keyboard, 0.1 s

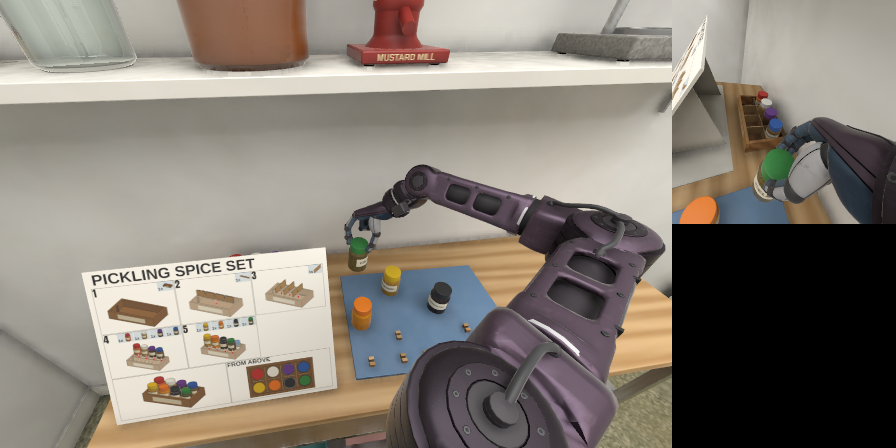R 54 410 443, -20 94 -28, -80 1 60, 36, tips 13 15 104, 20 63 105, 5 64 105, -9 36 47, -18 35 43. Base. Head -50 38. Camera 603, 0 62 78, 100 0 0

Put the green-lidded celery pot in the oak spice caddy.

> a23 r1 w2 q2 x15
